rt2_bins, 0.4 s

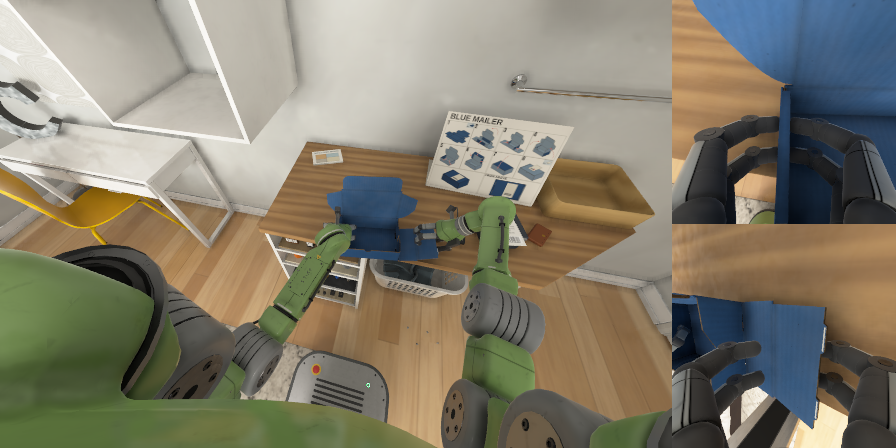R 584 -209 34, 6 51 -86, 15 -85 -50, 44, tips 18 -30 131, 18 30 131, -18 30 131, -18 -30 131. L 572 92 32, 67 9 -74, 14 -99 1, 4, tips 18 10 129, 18 -10 130, -18 -10 130, -18 11 130. Base. Camera 105 -32 725, 57 17 -81, 24 -97 -3

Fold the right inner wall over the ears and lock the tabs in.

0 130 141 155 109 121 124 167 128 128 128 128 127 128 128 128 128 128 128 128 128 127 128 136 130 127 255 128 128 128 128 128 128 128 128 128 128 128 128 128 128 128
